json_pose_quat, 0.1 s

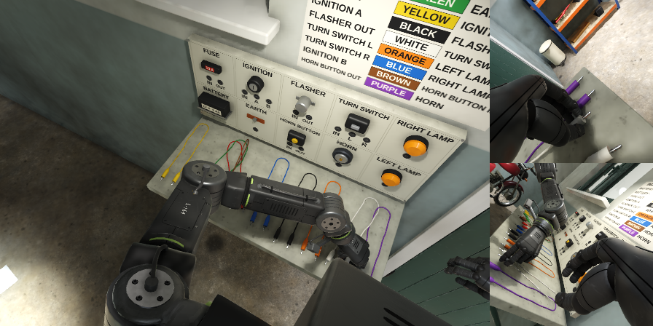R 442 -236 175, 24 44 -87, 21 85 49, 21, tips 13 23 105, 20 56 106, 5 56 105, -8 34 56, -18 33 50. L 413 -47 25, 0 -1 -100, 9 100 -1, 7, tips 13 -30 104, 20 -49 105, 5 -49 106, -8 -34 52, -17 -33 47. Base. Camera 86 69 868, 47 27 -84, 49 -87 -1
{"right": {"position": [0.442, -0.236, 0.175], "rotation": [0.094, 0.133, 0.956, 0.242], "gripper": 0.021, "thumb": [0.013, 0.023, 0.105], "index": [0.020, 0.056, 0.106], "middle": [0.005, 0.056, 0.105], "ring": [-0.008, 0.034, 0.056], "little": [-0.018, 0.033, 0.050]}, "left": {"position": [0.413, -0.047, 0.025], "rotation": [0.001, 0.045, 0.999, -0.003], "gripper": 0.007, "thumb": [0.013, -0.030, 0.104], "index": [0.020, -0.049, 0.105], "middle": [0.005, -0.049, 0.106], "ring": [-0.008, -0.034, 0.052], "little": [-0.017, -0.033, 0.047]}, "base": [0.000, 0.000, 0.000]}

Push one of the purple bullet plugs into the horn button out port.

{"right": {"thumb": [0.013, 0.023, 0.104], "index": [0.020, 0.056, 0.105]}, "left": {"position": [0.411, -0.054, 0.056], "rotation": [0.000, 0.045, 0.999, -0.003], "gripper": 0.000, "thumb": [0.014, -0.042, 0.100], "index": [0.019, -0.044, 0.103], "middle": [0.004, -0.043, 0.103], "ring": [-0.008, -0.034, 0.051], "little": [-0.017, -0.033, 0.046]}}
